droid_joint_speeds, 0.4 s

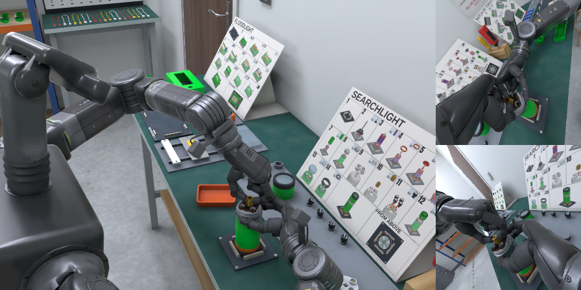R joints 54 49 -49 107 -60 39 -156, 466 -46 913, -40 88 -25, 91 42 2, 49, tips 19 16 124, 29 80 125, 6 80 125, -10 43 56, -22 42 51. L joints 106 26 -81 108 80 -67 31, 467 -36 938, 0 0 -100, -59 81 0, 4, tips 18 -33 106, 18 -60 108, 7 -45 63, -10 -42 57, -22 -41 52. Torso joints 178. Base. Camera 33 -611 1533, 44 72 -53, 85 -52 0

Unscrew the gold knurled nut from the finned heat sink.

[0.00, 0.00, 0.00, 0.00, 0.00, 0.00, 0.00, 0.64, 0.000, 0.000, 0.000, 0.000, 0.000, 0.000, 0.000, 0.000, 0.000, 0.000, 0.000, 0.000, 0.000, 0.000, 0.000, 0.20, -0.48, -0.15, 0.02, -0.47, -1.12, 2.23, 1.00, 0.000, 0.000, 0.000, 0.000, 0.000, 0.000, 0.000, 0.000, 0.000, -0.002, -0.003, -0.002, 0.000, 0.000, 0.000, 0.000, 0.000, 0.000, 0.000]
